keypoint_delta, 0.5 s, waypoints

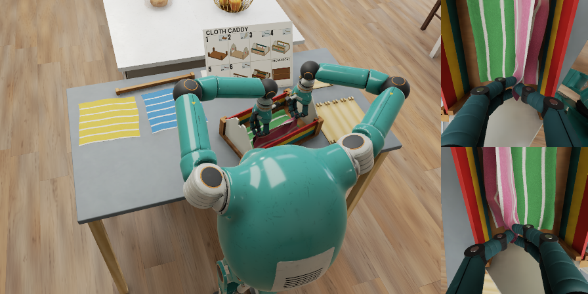R 369 1125 1120, -2 100 2, -55 -3 84, 0, tips 0 -9 145, 12 4 146, -12 5 145. L 206 1126 1014, -1 100 2, 54 2 -84, 0, tips 0 8 145, 12 -5 147, -12 -7 146. Base. Camera 2090, 4 77 64, 100 -5 0

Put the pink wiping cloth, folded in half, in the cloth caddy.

R484520524499501503500500503t500520489i500483491m500485493 L485520524498501503498500503t500479488i500518490m500516492 B500500500
